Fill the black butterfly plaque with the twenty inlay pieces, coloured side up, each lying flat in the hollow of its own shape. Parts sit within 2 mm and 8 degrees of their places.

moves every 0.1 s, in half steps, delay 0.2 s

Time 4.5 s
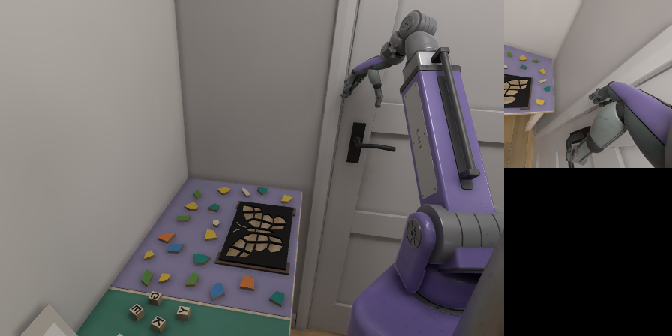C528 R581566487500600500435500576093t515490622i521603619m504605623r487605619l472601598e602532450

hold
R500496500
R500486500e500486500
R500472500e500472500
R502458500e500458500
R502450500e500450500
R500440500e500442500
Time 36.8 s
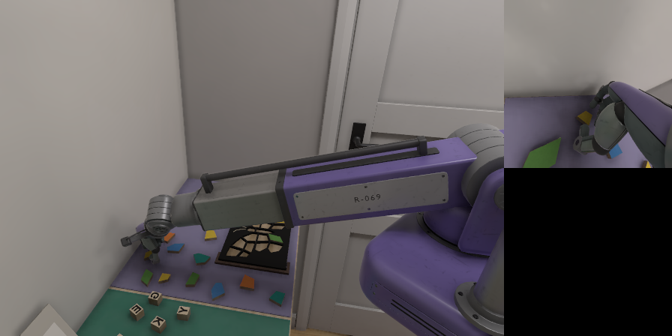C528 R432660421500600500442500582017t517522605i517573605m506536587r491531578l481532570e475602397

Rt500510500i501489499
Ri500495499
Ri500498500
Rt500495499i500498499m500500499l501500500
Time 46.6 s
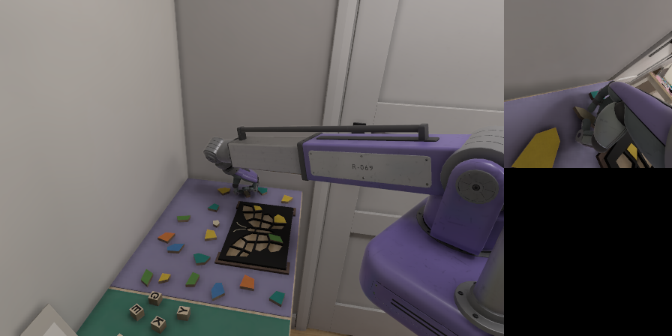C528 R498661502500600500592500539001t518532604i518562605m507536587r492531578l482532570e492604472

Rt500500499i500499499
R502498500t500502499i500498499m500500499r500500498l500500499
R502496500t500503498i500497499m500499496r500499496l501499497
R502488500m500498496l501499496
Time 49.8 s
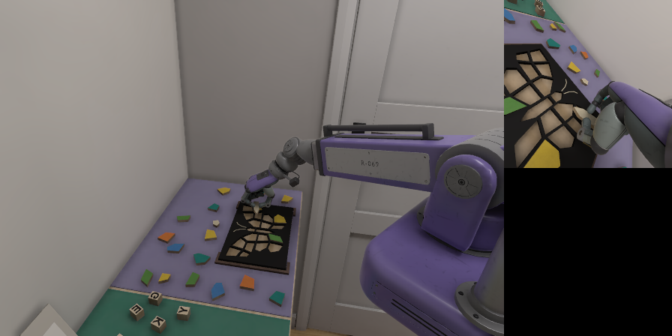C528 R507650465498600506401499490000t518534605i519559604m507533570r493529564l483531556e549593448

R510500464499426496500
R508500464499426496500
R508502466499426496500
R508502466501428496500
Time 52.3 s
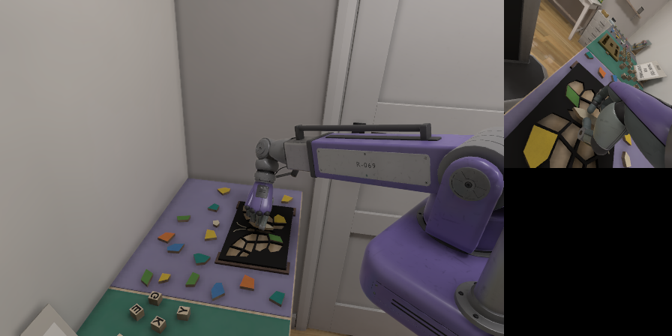C528 R511654447497600506479505402000t517535605i519559604m507533570r493529564l483531556e531595454

R504504501
R508502501
R510500498504500497500
R506500497503502493500
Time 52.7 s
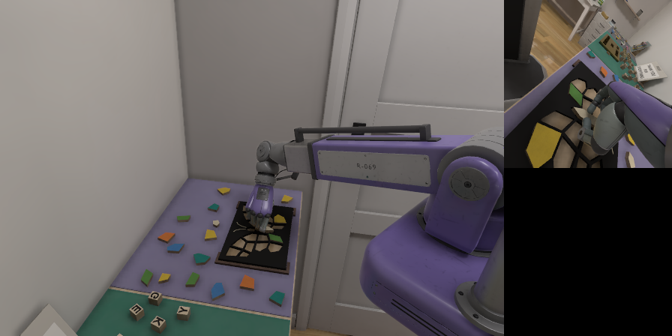C528 R512657447496600505480504402000t517535605i519559604m507533570r493529564l483531556e531598455

R504502497498500490500
R500504502492500489500
hold
hold
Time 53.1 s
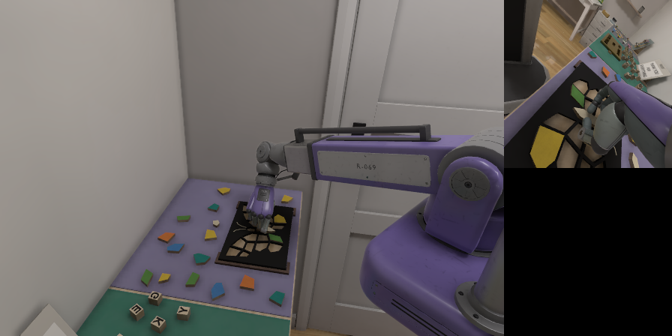C528 R513657447500600505480505402000t517535604i519560605m507533570r493529564l483531556e531598454

hold
R502500500498500498500t499503498i501494497
R502502500497500496500t500501499i500498499r500500499
R502500500t500499500i500501500r500500501
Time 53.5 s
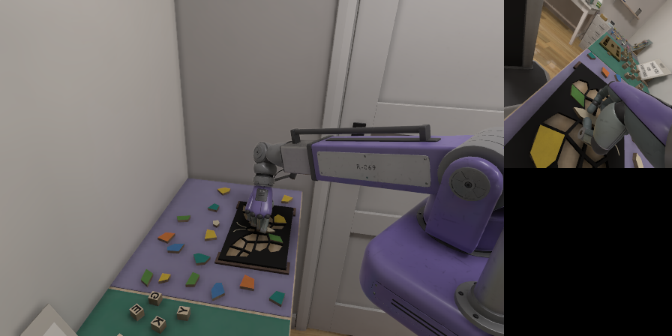C528 R513658447503600503480503402000t517535604i519560605m507533570r493529564l483531556e529599456

R502496500r499500500
R502488500i500501500r500500499
R498480500t500497500i499504501m500500504r500500503l500500502
R484474499t501494501i499506501m500501506r500501507l499500508
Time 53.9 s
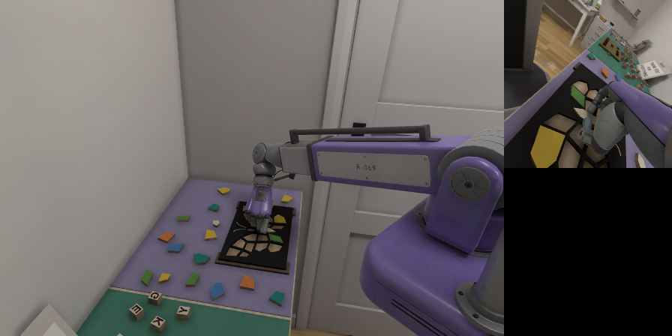C528 R513658447505600501480502402000t517535604i519560605m507533570r493529565l483531556e528599456

R463474497500502502500t500491500i499509500m500502511r499501506l499500507
R426476493498504502500t500490502i499510500m500501506l499501510
R390480490498504502500t499490503i499510500m499500507r499501503
R368488490498504502500t499494501i499507500m499502507r500501503
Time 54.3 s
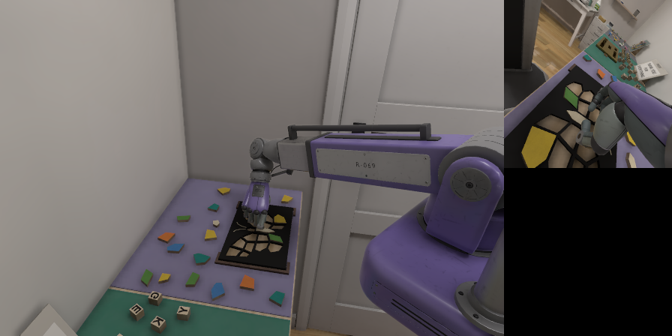C528 R509653447504600502479502402006t517529605i518566606m507534576r492530570l482530562e526596456

R362494489501504504500r500501503
R360500489501506504500m500502504r500501503l501501502
R359504487499506504500l501501502
R362508489499506504500r499500502l501501502
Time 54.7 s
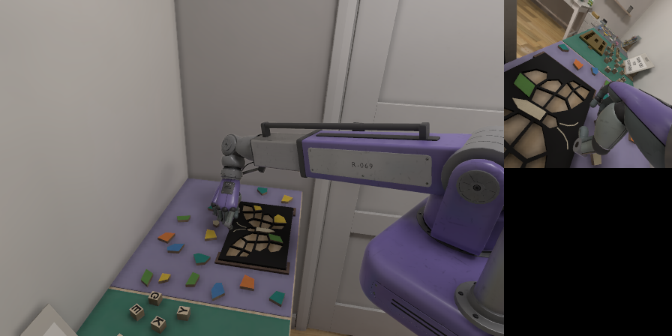C528 R485651445503600501477502403021t516520606i517576605m506535585r492531575l481531568e505594456

R364514489499506504500
R372520489499506504500r500500501l500501501
R393524491499504504500
R428524493501504504500
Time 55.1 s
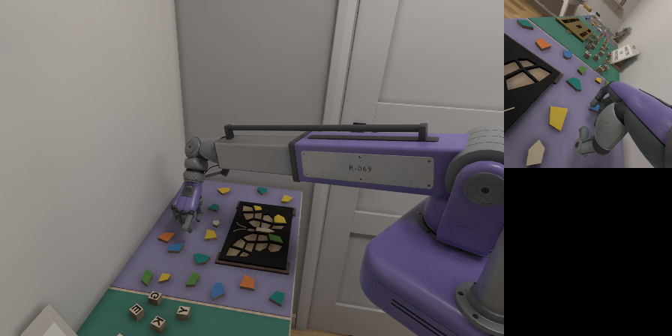C528 R457653442502600500473501404022t516519606i516577605m506536586r491531577l482532570e480596456

R461522497501502504500
R486516499
R498512500
hold
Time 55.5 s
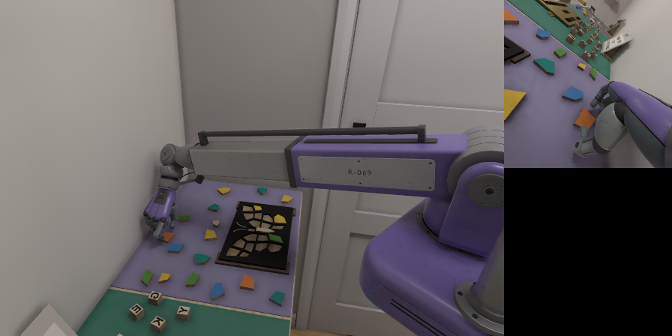C528 R440658440501600500471500404022t516519606i516577605m506536586r492532578l482532570e465601455

R504504499
hold
hold
hold
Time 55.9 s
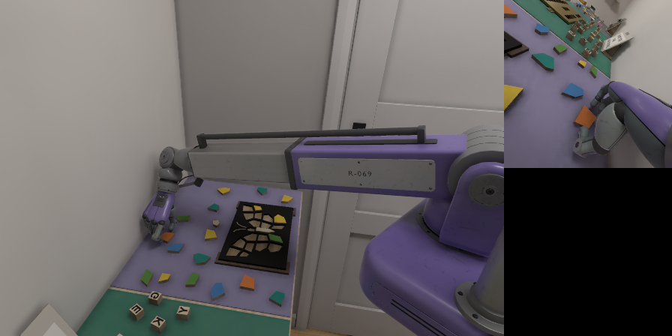C528 R440660440500600500471500404022t516519606i516577605m506536586r492532578l482532570e465603455

R502500502t500502499i500498500
R502504502t501505498i501495500
Rt501508498i501491500
R502500500t501505500i500498500
Rt500502499i500497499m500500499r500499498l501500499
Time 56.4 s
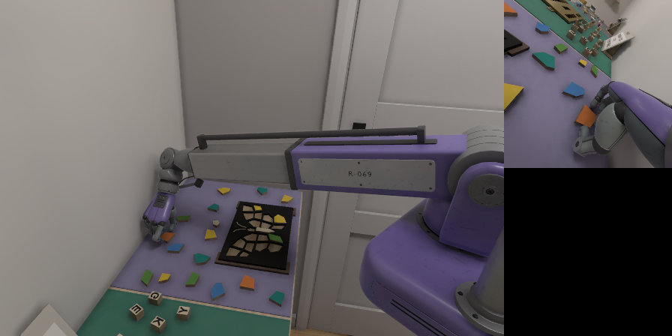C528 R440661440500600500471500404019t516521605i517575605m506536586r492532578l482532570e465604455

Rt500504499i501495498m500498496r500499496l501499496
Rt500504498l502499496
Rt501505498i501494498m500498496r500499496l502499496
R502498500m500498496r500499496l502500496
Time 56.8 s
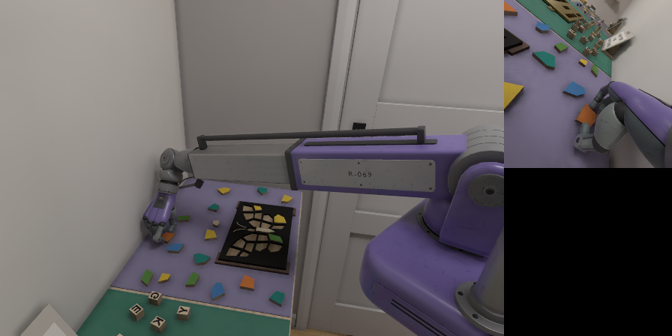C528 R440661440500600500471500404012t517525604i517570605m506536585r492531577l482532569e465604455

R502496500t501505499m500499496r500499496l501499496
R502490500i500495499m500499496r500499496l501499496
R502482500500502500500i501495499m500499496r500499496l501499496
R508478499500510500500t500505498i501494498m500499496r500499496
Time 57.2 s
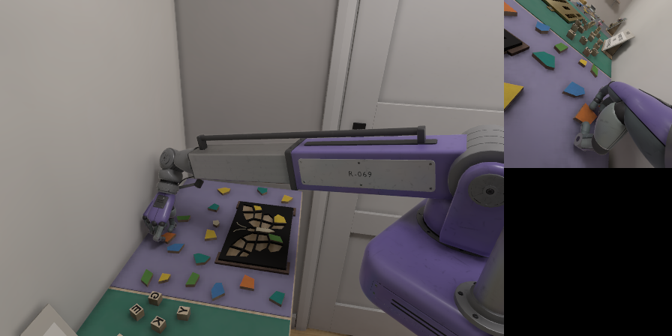C528 R439661440500600500471500404008t518527604i518568604m506533580r492530572l483531563e465604455

R515478495502520500500t500506498m500499496r500499496l500500498
R527478491502540500500i501493498m501499496r500499496l500500498
R536478487502556498500
R542480486504568497500m500500497r500500497l500501499
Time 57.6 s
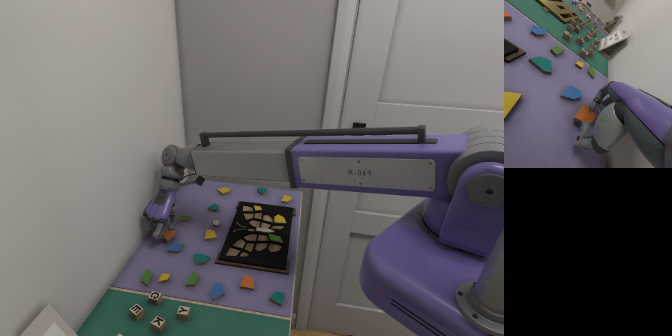C528 R441657440500600500465500406008t517527604i518568605m506532575r492529568l484530559e468601454

R542484486504570497500
R544488486504570497500
R544488486506570497500i501493497m500501498r500501497
R544490486506570499500
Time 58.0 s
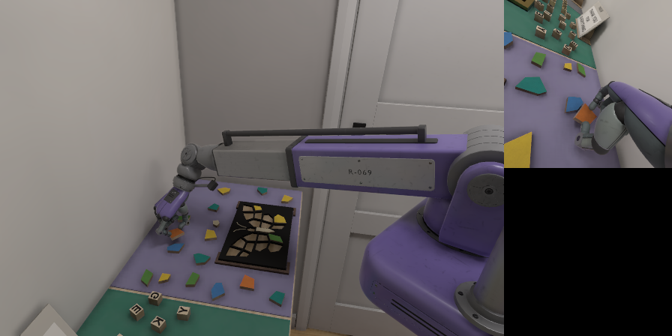C528 R448654437503600502429503430007t517527604i517568606m507531572r492528565l483531557e485597446

R544490486506570499500
R544490486506570499500
R544490486508568499500
R544492486510570498500
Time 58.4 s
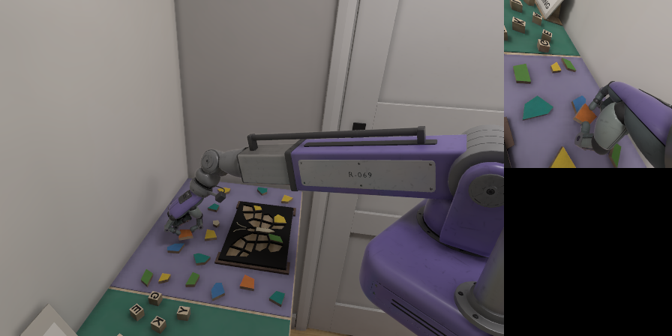C528 R457652435506600502404506473008t517527604i517568606m507532570r492529564l483531557e501594432

R542494486510570498500
R542494486510570500500
R540496486510570500500
R538496487510570498500
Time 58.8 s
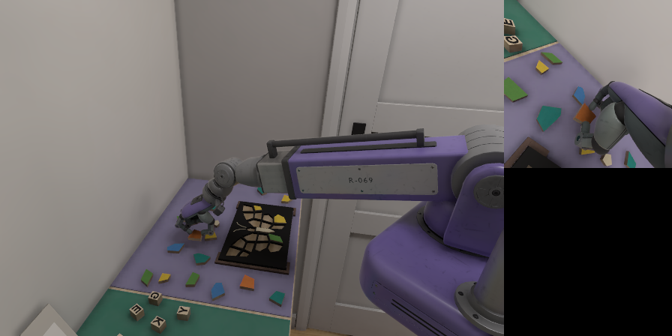C528 R465651432509600504403507521008t517527604i517568606m507532570r492529564l483531557e511592417

R536496487510572498500
R537498489510570500500
R539498489512570500500
R545500488512572498500
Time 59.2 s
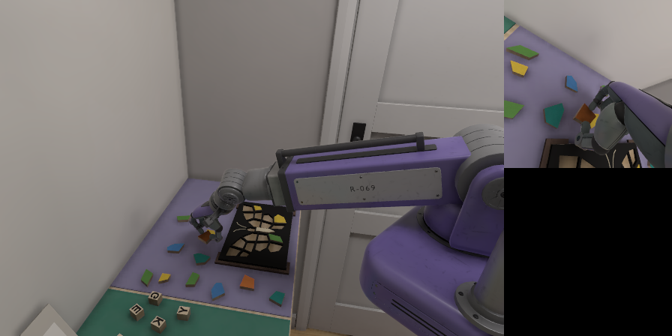C528 R473650429511599505424505565008t517527604i517568606m507532570r492529564l483531557e514591404

R548502487512572498500
R550504487514570497500
R548504485514570497500
R542506486512566500500
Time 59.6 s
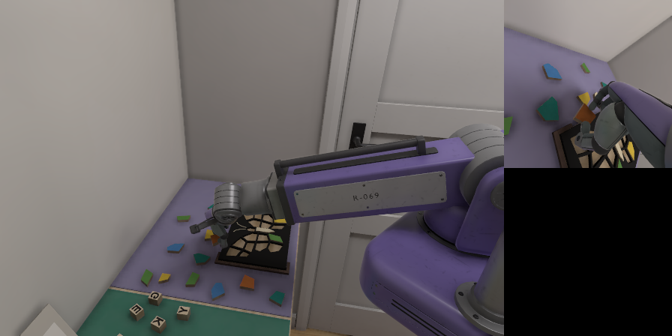C528 R481650427513599507463498593008t517527604i517568606m507532570r492529564l483531557e512593394

R537510489510556500500
R525512493508538499500
R514512497504522497500
R506508499t499505498i501493496
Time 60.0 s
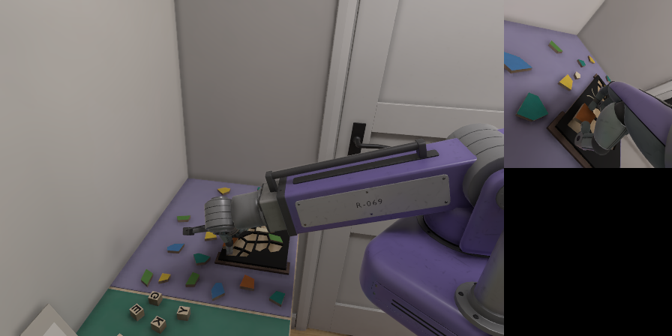C528 R490652424515598509506490599008t517527604i517568606m507532570r492529564l483531557e508596388

R502506500
R502502502
R502500502500500498500
hold
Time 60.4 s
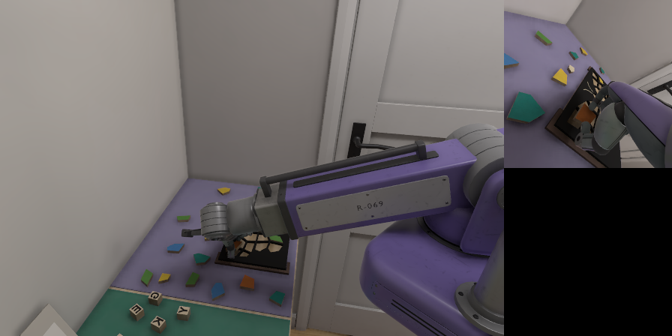C528 R491654424516598509516488598008t517527604i517568605m507532570r492529564l483531557e506598388

hold
hold
R502506500502502502500
R502512500504502501500
R500514500
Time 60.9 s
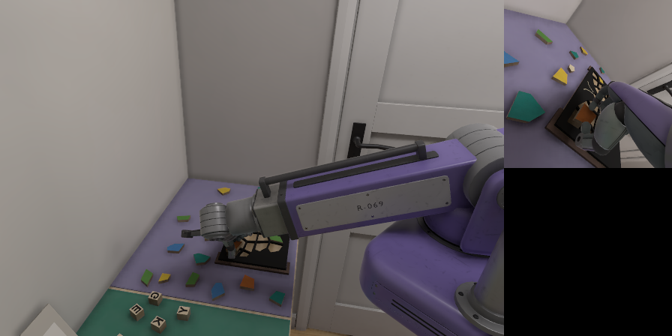C528 R492654424517598509516488598008t516527604i518568605m507532570r492529564l483531557e506599388

R500510500
R500506500
R498502500
R498500498501500504500
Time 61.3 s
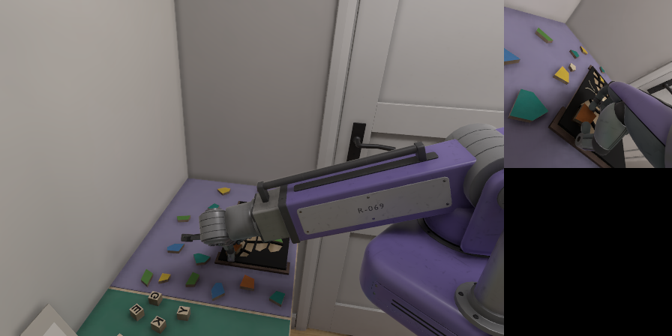C528 R491657424517598511516486598008t516527604i518568605m507532570r492529564l483531557e505601387

R499500496500500510500
R504502497496500513500
R504504501494500513500
hold
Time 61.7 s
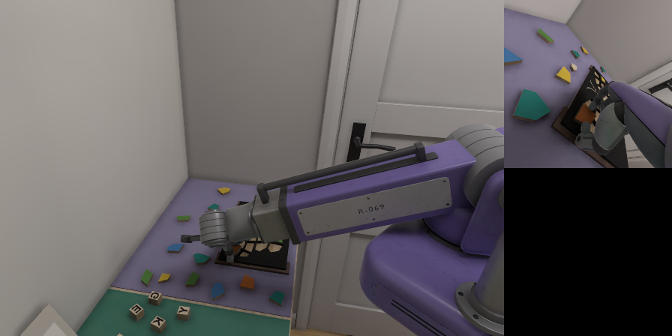C528 R491657423514598511517486598008t516527604i518568605m507532570r492529564l483531557e506601387

hold
R500498500498500500500
hold
hold
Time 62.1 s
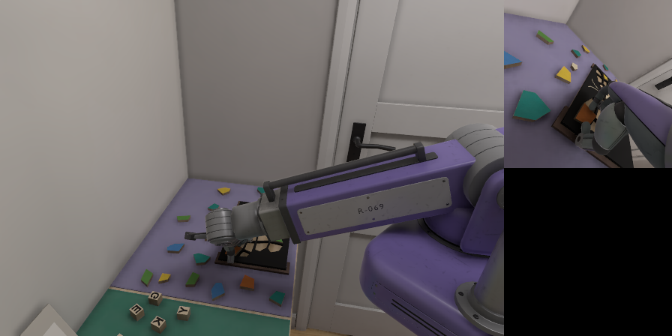C528 R491658423509599509518490598008t516527604i518568605m507532570r492529564l483531557e508601387

R502500502500500502500t501503499i501496498r500500499
R504500501498500502500t501500500i500501500r500499500l500499500
R504498501498500502500t500499500r499500500l499500500
R502496502r500501500l500501500
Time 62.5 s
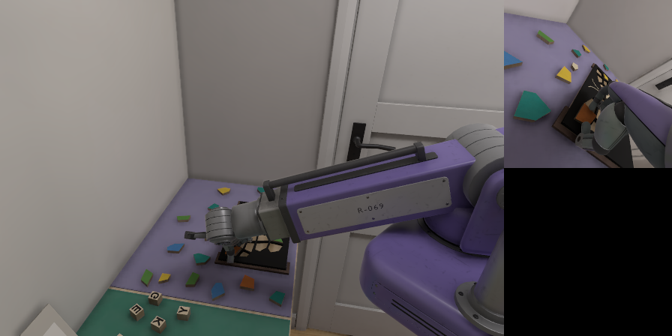C528 R491658423508599508518491598008t516527604i518568605m507532570r492529564l483531557e508601388

R500488502t499497500i499502500m500500504r500500502l500500502
R500480500t500495500i499506500m500501510r500501507l501500504
R489472498498492500500t500492502i499509500m500501511r499500506l500500509
R473468495496482501500m500502510r499502509l500501510
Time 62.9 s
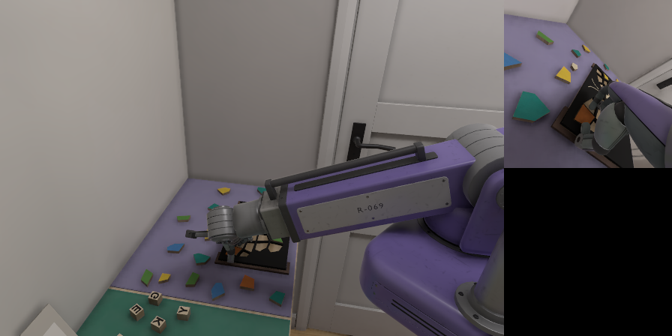C528 R491657423507599507518492598010t516526604i517569605m507532570r492529565l482531557e509600388

R443474488492464503500m499503508r499501503l500500506
R417488483491450506500r500501503l500500505
R407508483491444508500r500501503l500501504
R416524483491450508500m500501502l500501502
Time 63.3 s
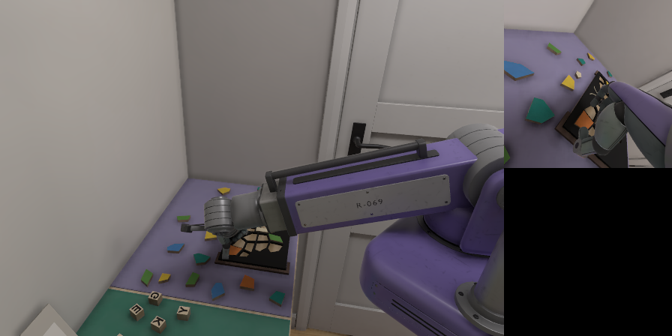C528 R485652422506600505506494600023t516518606i516578605m507534583r492530574l482531566e508595388

R441534489493464507500l500501502
R468534494497478505500r500500501l500501502
R489526498
R498516498
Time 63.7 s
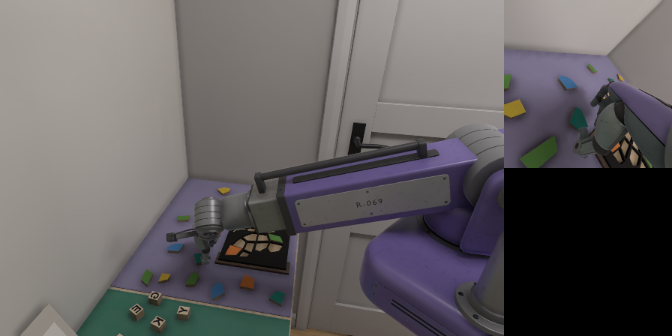C528 R468656418501600501473500596024t516518606i516578605m506536586r492531577l482532569e502597389

R500508500498500502500
hold
hold
hold
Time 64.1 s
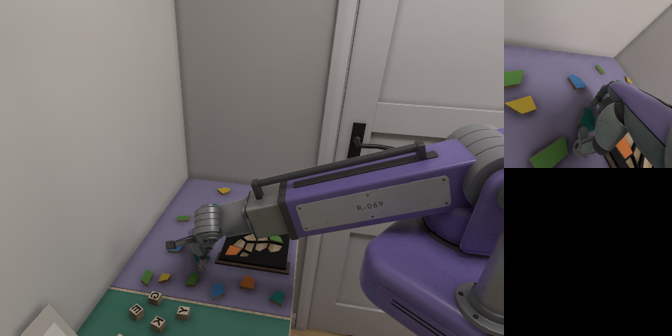C528 R467660418500600500469500595024t516518606i516578605m506536587r492531578l482532570e502601389

R502502500t500503498i500497500
R502506500500498500500t501506498i501493501
Rt501509498i501490500
Rt500502500i500499500
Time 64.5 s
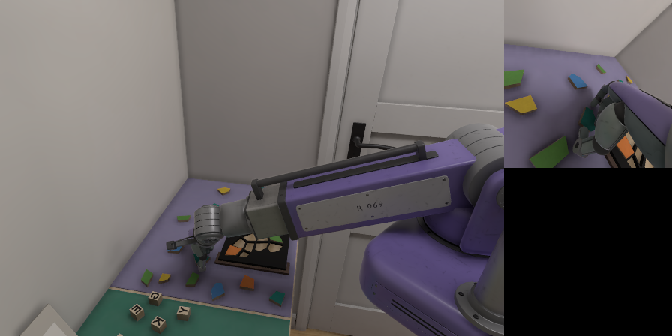C528 R467660418500600500469500595022t516520606i516577605m506536587r492531578l482532570e502601389

Rt500504499i500497499m500499497r500499497l501500498
Rt501506498i501495498m500498496r500499496l502499496
Rm500498496r500499496
Rm500498496r500499496l502499496
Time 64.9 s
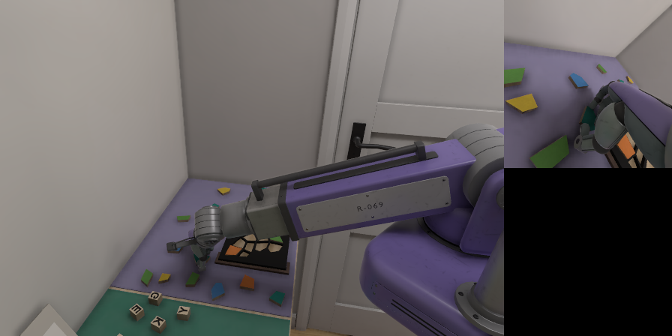C528 R467661418500600500468500595014t517525605i517572605m506536585r492531577l482532569e502601389

Rt500505498i501495498m500498496r500499496l501499496
R502498502m501499496r500499496l501499496
R502490502t500506498i501494498m501499496r500499496l501499496
R502484502498498500500m500499496r500499496l501500496
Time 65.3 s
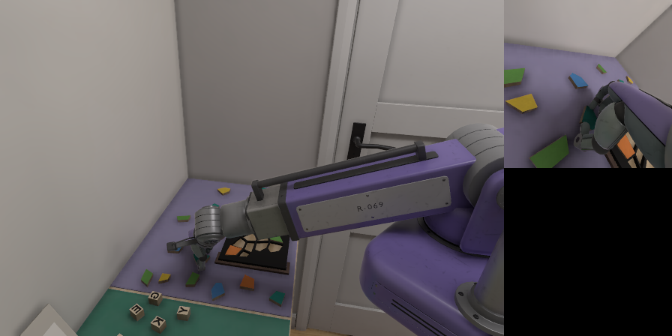C528 R467661418500600500468500595011t517525604i518571605m506533580r492530573l483531564e502601389

R505478505498490500500m500499496r500499496
R508476513498480502500m500499496r500499496l500500498
R515476526498460502500m500499496r500499496l500500498
R517480538498442502500
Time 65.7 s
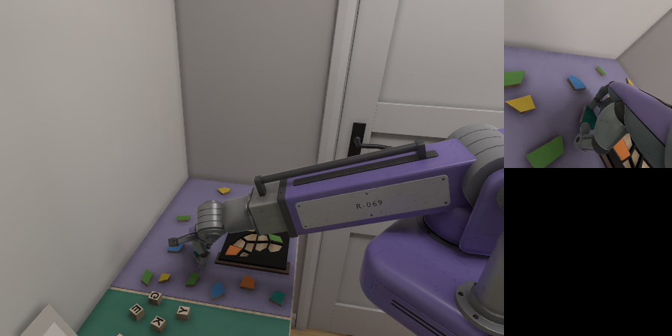C528 R467658418500600499464501593011t517525604i518571605m507532575r492529569l484530559e503599390

R515482548497430505500m500500497r500500497l500501499
R510484553497428505500
R514486556497428507500
R522488555499428506500m500501499r500501498
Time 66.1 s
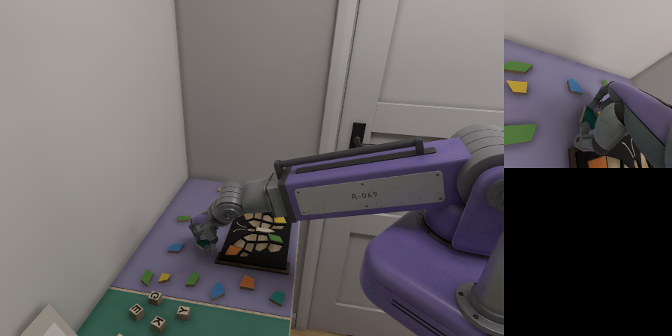C528 R470654426499600497430502572010t517526604i518571605m507531571r492528566l483531557e513595400

R539490548499428508500
R552490539499426508500
R564492529499426508500
R569492522499426508500
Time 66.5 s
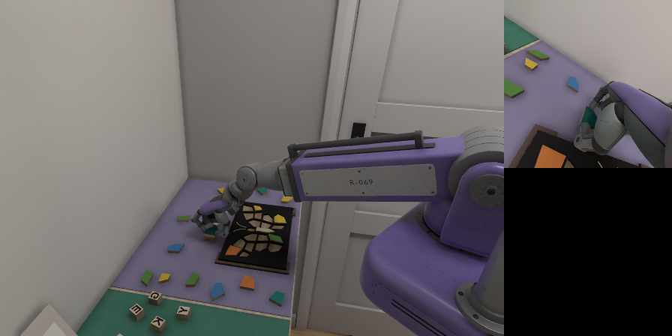C528 R475652436497600495404499529011t517526604i518571605m507532570r492529564l483531557e523594419

R568494518499426508500
R563494521499424508500
R556496526499426506500
R548498530499426506500
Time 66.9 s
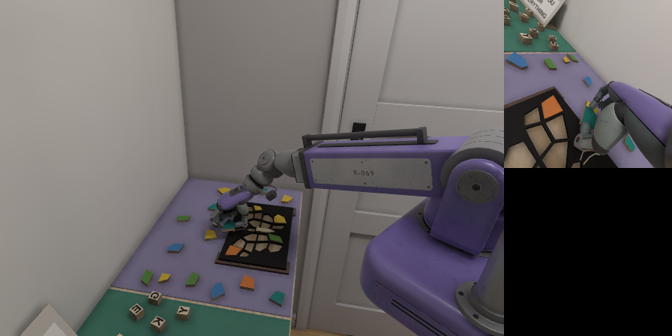C528 R488651441494600493403493479011t517526604i518571605m507532570r492529564l483531557e534594435

R545500532499426506500
R543502535501426508500
R541504537501428508500
R541506537501428508500
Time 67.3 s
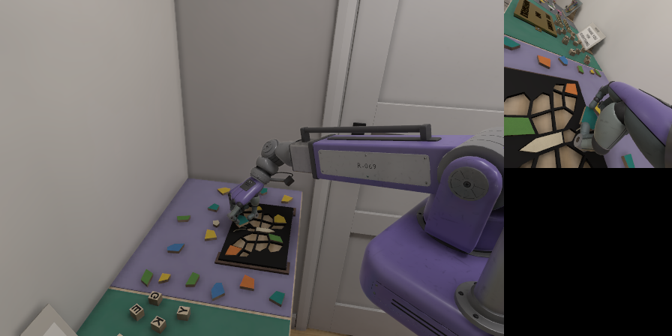C528 R497650447492599490426487434011t517526604i518571605m507532570r492529564l483531557e535596452

R537508534501434506500
R534510528501442504500
R524512520500460502500
R514514510502476500500
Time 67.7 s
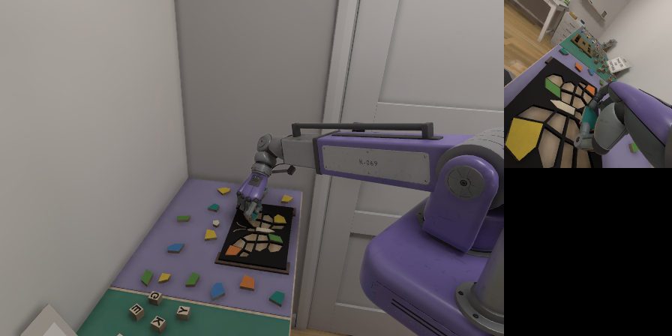C528 R504652454490599488465485408011t517526604i518571605m507532570r492529564l483531557e531598467

R507510503
R502506500
hold
hold
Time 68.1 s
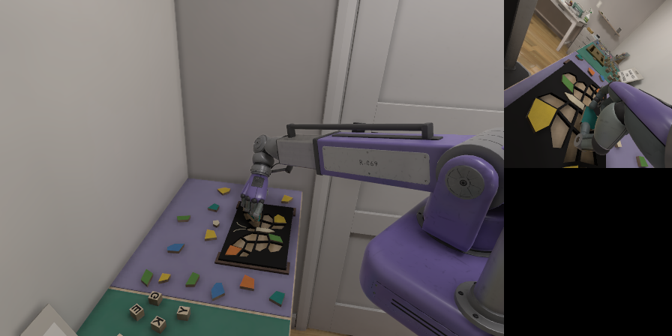C528 R507654456491599487479485403011t517526604i518571605m507532570r492529564l483531557e528601471

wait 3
R502502502497502494500
R503504504496502489500
R501508504498502490500
R500508502
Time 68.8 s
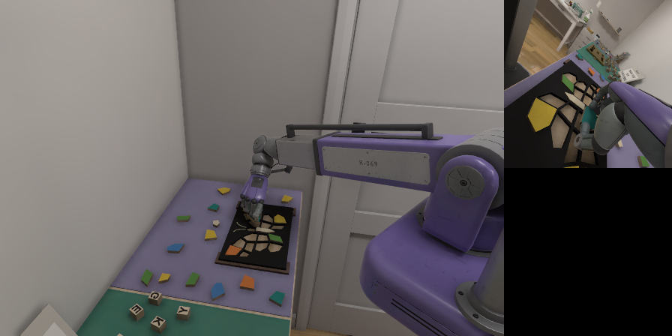C528 R507655456493599486478485404011t517526604i518571605m507532570r492529564l483531557e527601472

R502508500
R504508499
R506506499
R506502499
